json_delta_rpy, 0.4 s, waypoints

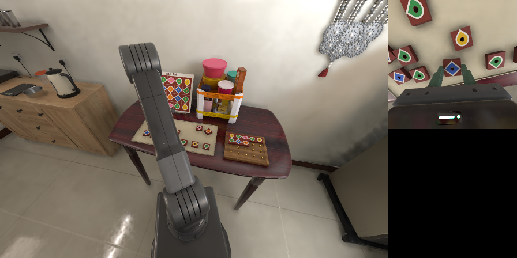R 554 94 45, 0 0 -100, -50 -87 0, 43. Base. Camera -86 -8 734, 70 -8 -71, -11 -99 0

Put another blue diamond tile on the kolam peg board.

{"arm": {"position": {"x": -13.3, "y": -52.0, "z": 40.0}, "rotation": {"roll": 0.3, "pitch": 0.1, "yaw": 0.4}, "grip": 0.31}, "base": {"forward": 0.6, "left": 0.0, "turn_left": 0.0}}
